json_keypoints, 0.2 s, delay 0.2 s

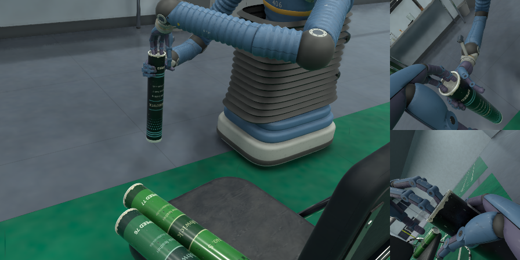R 694 -8 522, 17 97 16, 99 -17 -3, 58, tips 8 8 145, 21 83 141, 7 77 141, -10 81 137. L 708 28 573, -8 -4 -100, 17 98 -5, 114, tips 14 12 141, 23 -108 142, 5 -125 141, -10 -98 137. Camera 1385 1251 1080, -49 -71 -50, -84 53 7
{"right": {"points": [673.4, -124.6, 502.4, 655.5, -1.5, 522.8, 732.0, -14.4, 520.4], "thumb": [8.0, 7.6, 145.4], "index": [20.9, 83.0, 140.9], "middle": [7.0, 77.3, 141.0], "ring": [-10.2, 81.0, 137.0]}, "left": {"points": [716.7, 32.6, 692.3, 719.0, 93.3, 569.0, 696.1, -38.2, 576.4], "thumb": [14.1, 12.1, 141.3], "index": [23.0, -108.3, 142.3], "middle": [5.4, -124.8, 141.1], "ring": [-10.5, -98.5, 137.1]}}

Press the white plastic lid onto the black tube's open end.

{"right": {"points": [673.5, -124.4, 504.4, 662.3, -2.3, 524.3, 725.2, -12.9, 522.5], "thumb": [11.5, 20.5, 146.4], "index": [21.0, 69.7, 140.0], "middle": [7.2, 77.2, 140.9], "ring": [-9.7, 77.1, 136.3]}, "left": {"points": [716.3, 29.7, 682.2, 718.5, 92.7, 560.8, 696.1, -36.2, 564.2], "thumb": [14.2, 12.2, 141.3], "index": [23.1, -105.7, 142.1], "middle": [7.0, -120.6, 144.5], "ring": [-10.4, -94.4, 138.4]}}
